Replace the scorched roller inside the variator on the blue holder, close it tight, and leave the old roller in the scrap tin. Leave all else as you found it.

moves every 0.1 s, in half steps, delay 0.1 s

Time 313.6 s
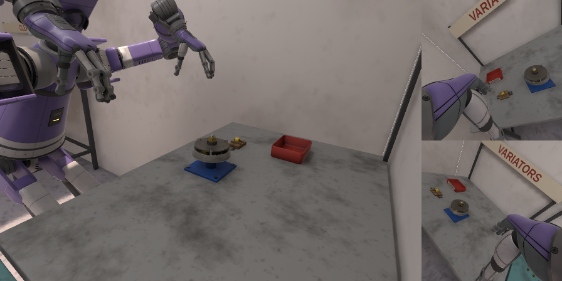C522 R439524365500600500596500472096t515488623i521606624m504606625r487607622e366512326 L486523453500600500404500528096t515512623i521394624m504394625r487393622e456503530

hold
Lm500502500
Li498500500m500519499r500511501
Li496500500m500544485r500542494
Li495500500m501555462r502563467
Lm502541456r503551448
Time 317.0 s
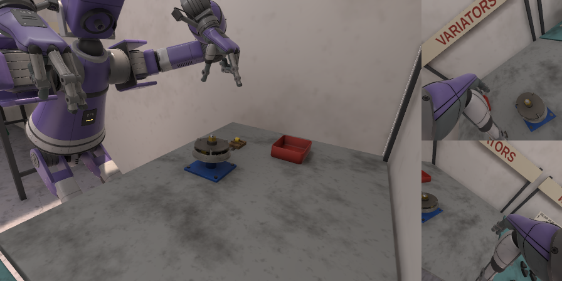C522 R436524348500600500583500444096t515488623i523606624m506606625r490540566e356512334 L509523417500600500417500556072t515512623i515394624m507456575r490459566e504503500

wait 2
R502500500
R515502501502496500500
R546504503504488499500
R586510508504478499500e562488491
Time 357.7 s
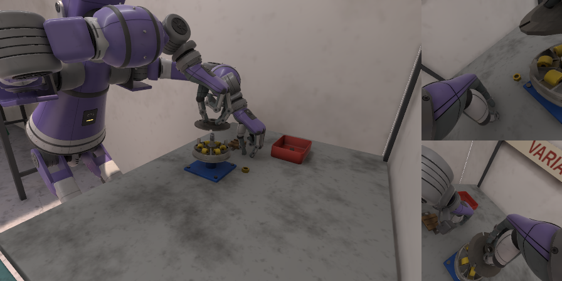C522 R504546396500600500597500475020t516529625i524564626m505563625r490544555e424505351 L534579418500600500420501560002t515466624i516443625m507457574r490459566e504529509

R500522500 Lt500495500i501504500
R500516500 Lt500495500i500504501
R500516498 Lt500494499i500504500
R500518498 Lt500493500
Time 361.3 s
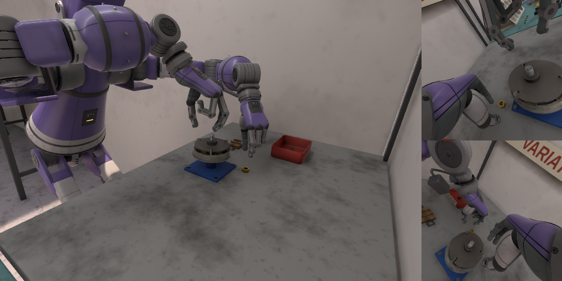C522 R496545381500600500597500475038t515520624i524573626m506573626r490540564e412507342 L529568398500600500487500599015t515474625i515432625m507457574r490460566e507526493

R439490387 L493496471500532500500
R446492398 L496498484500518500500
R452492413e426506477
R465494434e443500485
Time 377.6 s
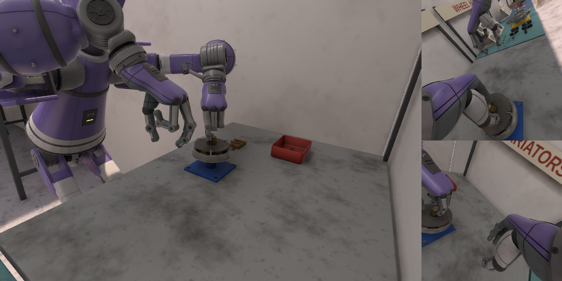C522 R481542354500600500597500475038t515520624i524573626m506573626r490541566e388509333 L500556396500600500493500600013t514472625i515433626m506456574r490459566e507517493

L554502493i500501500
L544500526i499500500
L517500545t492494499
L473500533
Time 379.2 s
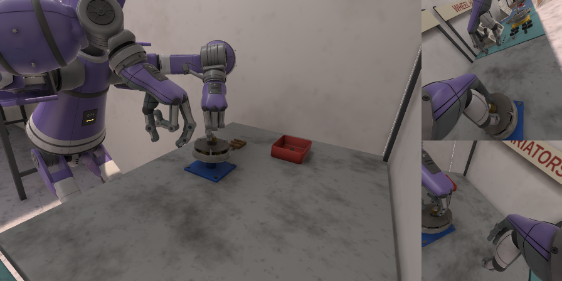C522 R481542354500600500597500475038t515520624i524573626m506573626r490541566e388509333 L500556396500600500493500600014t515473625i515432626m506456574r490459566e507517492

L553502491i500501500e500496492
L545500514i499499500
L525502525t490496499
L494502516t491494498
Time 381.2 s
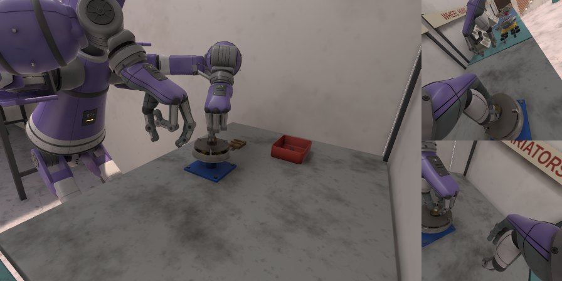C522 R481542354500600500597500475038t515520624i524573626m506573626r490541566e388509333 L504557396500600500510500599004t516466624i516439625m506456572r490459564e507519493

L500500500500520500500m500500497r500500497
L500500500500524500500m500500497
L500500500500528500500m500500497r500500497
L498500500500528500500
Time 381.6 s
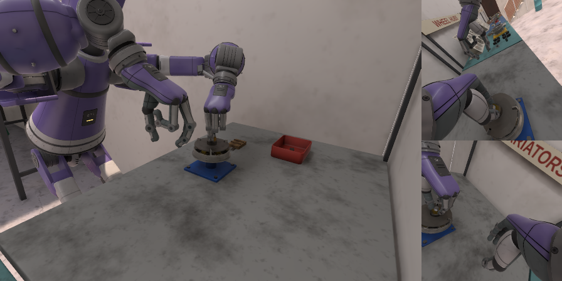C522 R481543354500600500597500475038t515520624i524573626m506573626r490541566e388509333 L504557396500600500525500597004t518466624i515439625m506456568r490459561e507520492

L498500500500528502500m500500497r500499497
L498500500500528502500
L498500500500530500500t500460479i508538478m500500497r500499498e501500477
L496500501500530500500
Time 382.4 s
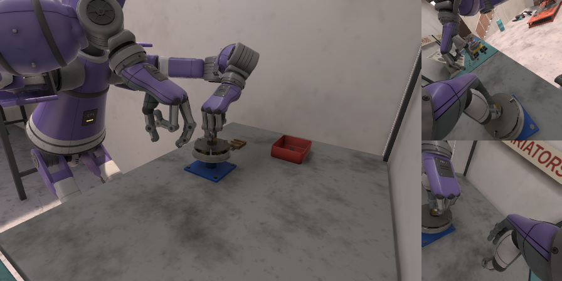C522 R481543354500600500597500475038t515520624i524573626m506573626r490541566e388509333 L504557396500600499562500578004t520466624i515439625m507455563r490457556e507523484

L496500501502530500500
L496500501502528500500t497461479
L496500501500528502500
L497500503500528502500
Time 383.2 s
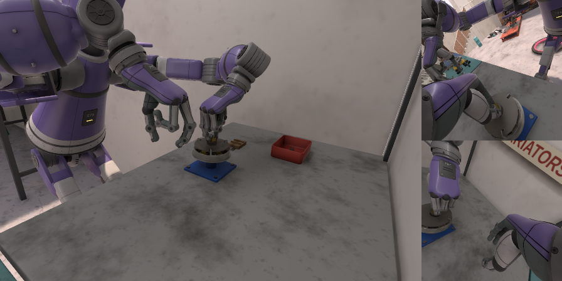C522 R481543354500600500597500475038t515520624i524573626m506573626r490541566e388509333 L504557396500600500583501556004t522465624i515439625m507455563r490457556e505523475

L497500503502512500500t493461479
L497500503502512500500
L497500503502512500500
L498500500500498500500t492462479i508540476
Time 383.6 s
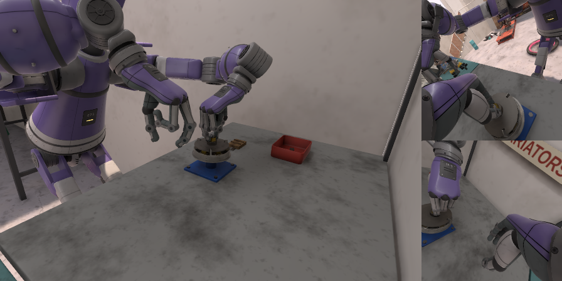C522 R481543354500600500597500475038t515520624i524573626m506573626r490541566e388509333 L504557396500600500586500550004t522465624i515439625m507455563r490457556e505522473

hold
Lt491461479
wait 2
Lt495473489i505528487
Lt497494498i501507498
L498498500t500501500i500499500
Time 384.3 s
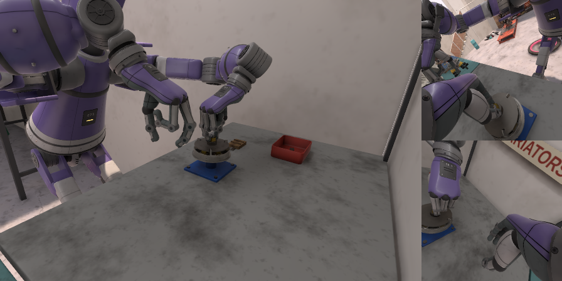C522 R481543354500600500597500475038t515520624i524573626m506573626r490541566e388509333 L504557396500600499585501552005t522466625i515439625m507455563r490457556e505523474

L500494502i500498500
L500478502t499501500i500498500
L503458503500498500500t499502500i500498500
L510436516500484500500t498508500i500494500m500500502r500501502
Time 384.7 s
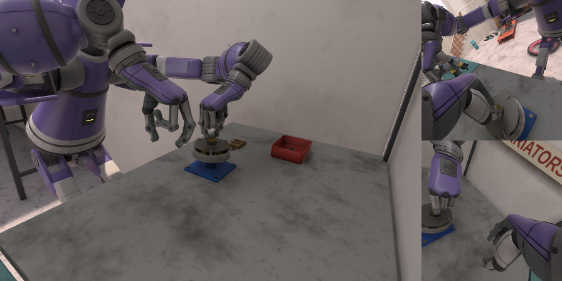C522 R481542354500600500597500475038t515520624i524573626m506573626r490541566e388509333 L504553396500600500585501552008t522468624i515436626m507455563r490457556e505521473

L523424534500468500500t496510500i500492500m500502507r500501505
L540432560502444500500t495508500i500495500m500501504r500501505e508464591
L550448578502426500500t496504500m500500506r500501506
L553462580500422500500t497501500m500500505r500501505
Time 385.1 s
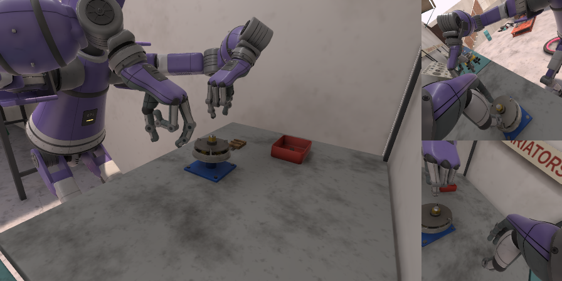C522 R481543354500600500597500475038t515520624i524573626m506573626r490541566e388509333 L512539407500600500561500579020t517477625i515429626m507456568r490459562e506514489

L543470568500434500500
L533476552500448500500m500501503
L523484535500466500500r500500501
L513494518500482500500
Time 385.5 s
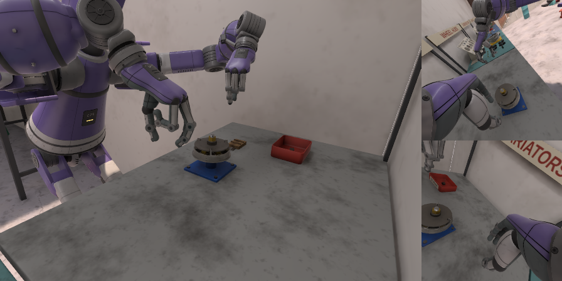C522 R481542354500600500597500475038t515520624i524573626m506573626r490541566e388509333 L519534418500600500527500596020t515478625i515429626m507457573r490460565e505513505

L505498505
hold
hold
hold
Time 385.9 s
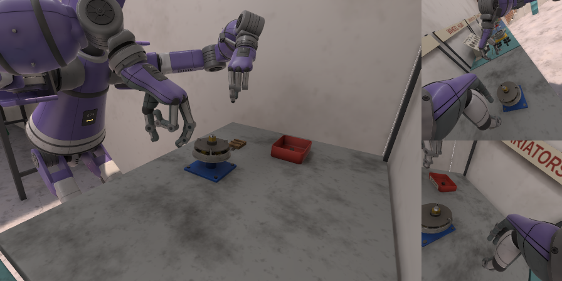C522 R481543354500600500597500475038t515520624i524573626m506573626r490541566e388509333 L519534419500600500525500597020t515478625i515429626m507457574r490460566e505513506

hold
hold
hold
hold
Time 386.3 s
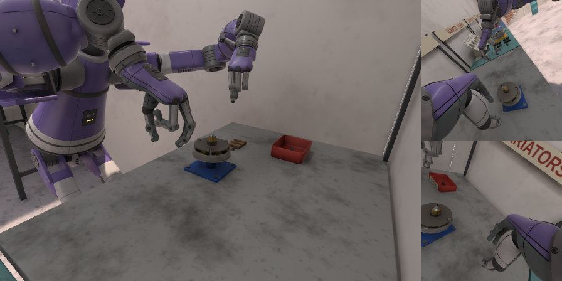C522 R481542354500600500597500475038t515520624i524573626m506573626r490541566e388509333 L519534419500600500525500597020t515478625i515429626m507457574r490460566e505513505

hold
hold
hold
hold
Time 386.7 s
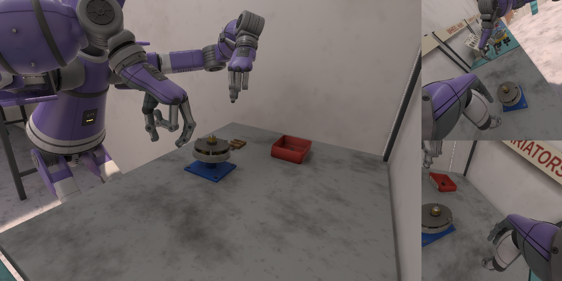C522 R481542354500600500597500475038t515520624i524573626m506573626r490541566e388509333 L519534419500600500525500597020t515478625i515429626m507457574r490460566e505513505

done
